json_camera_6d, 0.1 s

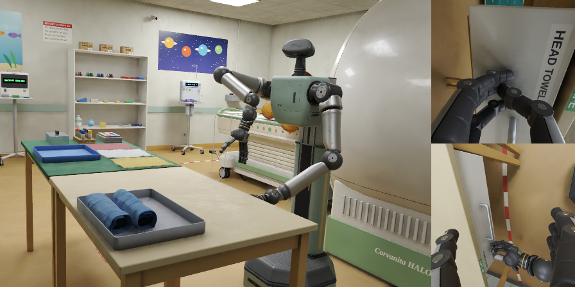R 88 63 1964, -39 92 -9, 75 37 54, 126, tips 0 -75 145, 23 74 147, 0 74 147, -23 74 147. L 73 301 1699, -84 18 -50, -8 -97 -22, 0, tips 0 0 141, 23 5 142, 0 -11 146, -23 7 141. Base. Camera 1233, 5 -99 -15
{"right": {"position": [0.088, 0.063, 1.964], "rotation": [-0.532, -0.145, 0.835, 0.753, 0.370, 0.544], "gripper": 0.126, "thumb": [0.000, -0.075, 0.145], "index": [0.023, 0.074, 0.147], "middle": [0.000, 0.074, 0.147], "ring": [-0.023, 0.074, 0.147]}, "left": {"position": [0.073, 0.301, 1.699], "rotation": [0.529, 0.144, -0.836, -0.082, -0.972, -0.219], "gripper": 0.000, "thumb": [0.000, 0.000, 0.141], "index": [0.023, 0.005, 0.142], "middle": [0.000, -0.011, 0.146], "ring": [-0.023, 0.007, 0.141]}, "base": [0.000, 0.000, 0.000]}

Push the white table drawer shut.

{"right": {"position": [0.087, 0.063, 1.963], "rotation": [-0.531, -0.145, 0.835, 0.754, 0.369, 0.544], "gripper": 0.126, "thumb": [0.000, -0.076, 0.145], "index": [0.023, 0.074, 0.147], "middle": [0.000, 0.074, 0.147], "ring": [-0.023, 0.074, 0.147]}, "left": {"position": [0.067, 0.301, 1.696], "rotation": [0.526, 0.146, -0.838, -0.078, -0.973, -0.218], "gripper": 0.000, "thumb": [0.000, 0.004, 0.141], "index": [0.023, -0.004, 0.145], "middle": [0.000, -0.006, 0.146], "ring": [-0.023, -0.001, 0.145]}, "base": [0.000, 0.000, 0.000]}
